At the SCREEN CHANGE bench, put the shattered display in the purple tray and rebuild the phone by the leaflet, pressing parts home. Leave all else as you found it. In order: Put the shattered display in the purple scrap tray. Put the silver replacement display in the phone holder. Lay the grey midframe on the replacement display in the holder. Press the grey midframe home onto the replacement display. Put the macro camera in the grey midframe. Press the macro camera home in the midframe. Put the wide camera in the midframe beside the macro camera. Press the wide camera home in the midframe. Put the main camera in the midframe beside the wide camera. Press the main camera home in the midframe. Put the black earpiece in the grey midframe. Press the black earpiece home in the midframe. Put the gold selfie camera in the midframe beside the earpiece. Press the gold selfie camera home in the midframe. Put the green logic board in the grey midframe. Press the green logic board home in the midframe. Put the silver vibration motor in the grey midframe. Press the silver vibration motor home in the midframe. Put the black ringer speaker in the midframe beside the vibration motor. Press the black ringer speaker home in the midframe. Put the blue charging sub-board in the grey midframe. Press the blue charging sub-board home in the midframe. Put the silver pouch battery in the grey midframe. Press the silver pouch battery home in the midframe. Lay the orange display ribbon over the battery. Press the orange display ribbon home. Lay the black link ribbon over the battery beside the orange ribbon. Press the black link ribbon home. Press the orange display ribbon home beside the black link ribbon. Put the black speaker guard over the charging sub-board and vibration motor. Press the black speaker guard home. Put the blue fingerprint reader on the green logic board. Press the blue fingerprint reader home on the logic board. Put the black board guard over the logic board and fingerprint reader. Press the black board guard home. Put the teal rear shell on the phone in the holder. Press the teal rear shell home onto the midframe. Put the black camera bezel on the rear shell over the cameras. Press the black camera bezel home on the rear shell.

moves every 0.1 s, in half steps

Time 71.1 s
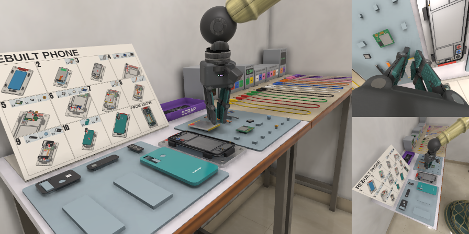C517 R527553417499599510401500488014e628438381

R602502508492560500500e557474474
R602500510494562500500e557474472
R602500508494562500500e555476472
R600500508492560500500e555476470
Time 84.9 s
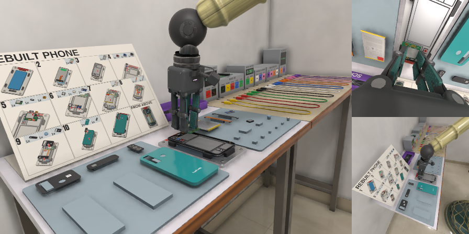C517 R501554408491599510430501429025e616446387

R484512495e484506501
R494508498e494504502
R500506500e500502502
R500504500e500502502
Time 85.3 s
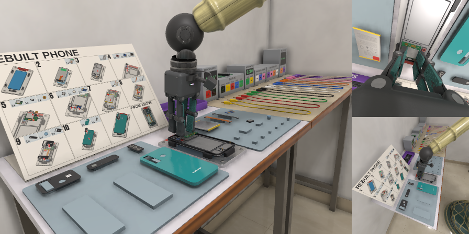C517 R500556408491599510430501429025e613448388

hold
hold
hold
R502502500
R502504500500502500500
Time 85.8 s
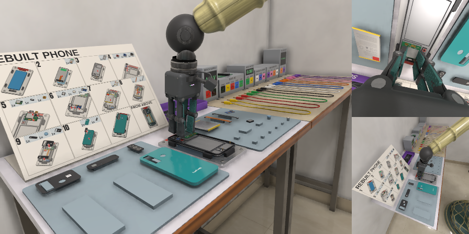C517 R500556408491599510430501429025e613448388

R500504500
R500502498
R500502498
R500500500500500500505
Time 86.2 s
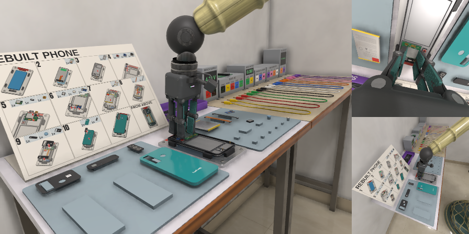C517 R500557408491599510429501429025e613448388

hold
hold
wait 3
R498496502502500502500
R498494508
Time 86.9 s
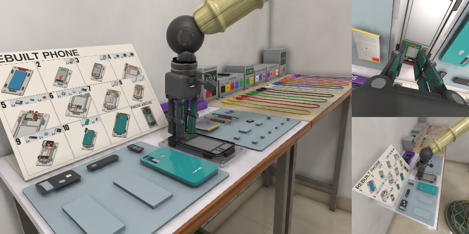C517 R500557408490599511429500429030e613447388

R498494510504498504500
R498498510
R500500506502500502500
hold
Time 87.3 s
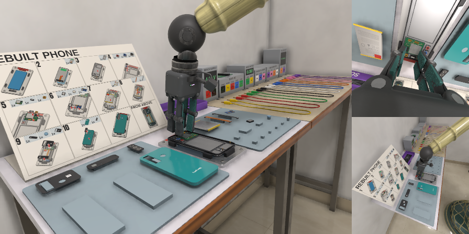C517 R499556410488599512430500429030e614447388

hold
R500498500500500500470
hold
hold
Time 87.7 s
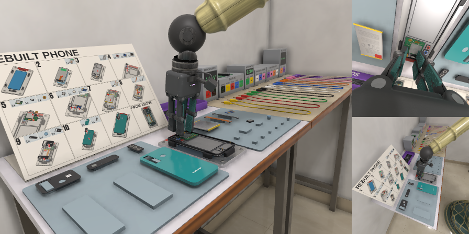C517 R499556410488598512430500429014e614447388

hold
hold
R500508500
R498514500502500500500
